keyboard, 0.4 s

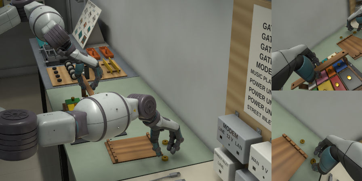R 93 811 1297, 0 100 0, 87 0 49, 33, tips 21 31 153, 34 85 154, 9 85 154. L -219 674 1614, -1 100 1, -96 -1 -29, 18, tips 22 -37 153, 34 -76 155, 9 -75 154. Base. Camera 1708, -1 40 92, 100 2 0

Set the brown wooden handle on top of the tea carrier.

L> f7 x15 middle -1 1 -1
